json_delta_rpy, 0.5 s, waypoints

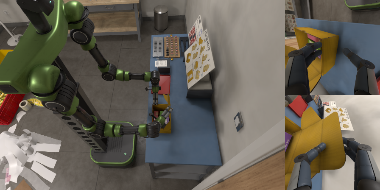R 579 -47 1055, 54 83 -16, 29 0 96, 34, tips 0 -26 145, 12 26 147, -12 24 147. L 483 133 867, 0 -65 -76, 1 76 -65, 53, tips 0 35 146, 12 -35 147, -12 -35 147. Base. Camera 525 -635 2155, -10 54 -83, 99 5 -9

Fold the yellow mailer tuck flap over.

{"right": {"position": {"x": -47.8, "y": 1.4, "z": -18.4}, "rotation": {"roll": -0.3, "pitch": -35.1, "yaw": 0.0}, "grip": 0.26, "thumb": {"thumb_x": 0.0, "thumb_y": 0.4, "thumb_z": 0.7}, "index": {"index_x": 0.0, "index_y": -2.2, "index_z": -1.8}, "middle": {"middle_x": 0.0, "middle_y": 0.5, "middle_z": 0.3}}, "left": {"position": {"x": -1.0, "y": 0.2, "z": -3.0}, "rotation": {"roll": 0.5, "pitch": 0.2, "yaw": 0.0}, "grip": 0.30, "thumb": {"thumb_x": 0.0, "thumb_y": 0.3, "thumb_z": 0.1}, "index": {"index_x": 0.0, "index_y": 5.9, "index_z": -0.3}, "middle": {"middle_x": 0.0, "middle_y": 5.9, "middle_z": -0.2}}, "base": {"forward": 0.1, "left": 0.1, "turn_left": 0.0}}
